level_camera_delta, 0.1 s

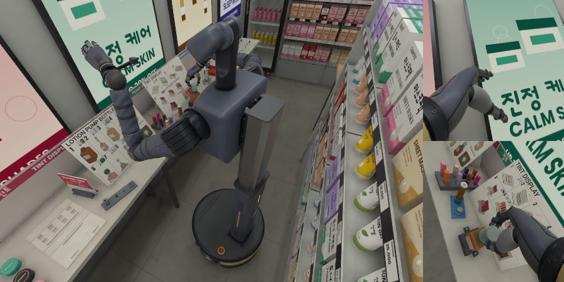R -144 740 1251, -1 100 1, -97 0 -23, 34, tips 15 22 124, 24 70 125, 7 72 125, -10 42 56, -22 42 51. L -485 364 872, -39 41 83, 50 85 -19, 96, tips 15 12 123, 21 -106 124, 4 -106 125, -13 -107 122, -28 -104 102. Base. Camera 1731, -2 72 69, 100 3 0

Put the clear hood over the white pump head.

R500505500500500500485t503517496i499491498m500491497r500500500l500500500 L500500500 B500500500
